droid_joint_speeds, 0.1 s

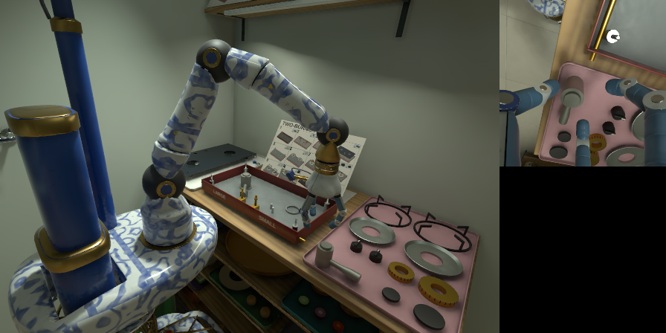R joints 23 20 -31 106 12 57 -48, 340 -321 128, 0 0 -100, 98 -20 0, 62, tips 0 -39 146, 34 19 146, -34 20 146. Torso joints 477. Base. Camera -228 -590 527, 67 64 -38, 70 -71 4

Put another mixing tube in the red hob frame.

[0.37, 0.20, 0.11, -0.23, 0.07, 0.03, -0.82, 0.56, 0.000, 0.000, 0.000, 0.000, 0.000, 0.000, 0.000, 0.000, 0.000, 0.000, 0.000, 0.000, 0.00]
